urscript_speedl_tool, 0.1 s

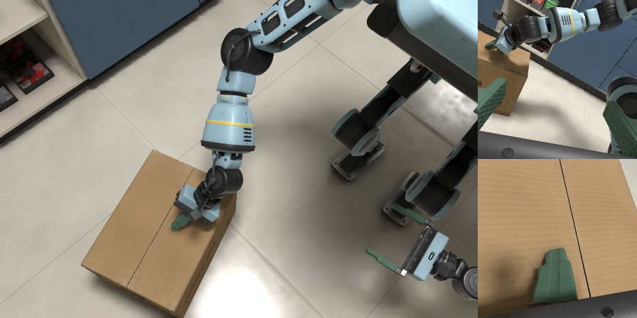R -136 1083 316, -62 71 -35, -78 -51 36, 0. L 362 917 260, -81 7 58, 55 -25 80, 110. Camera 1332, 3 90 43, 100 -3 0

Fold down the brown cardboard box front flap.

speedl(in_tool([0.074, 0.069, -0.114, 0.00, 0.00, 0.00]), a=5) # right
rq_move(255) # right
speedl(in_tool([0.000, 0.000, 0.000, 0.00, 0.00, 0.00]), a=5) # left
rq_move(0) # left
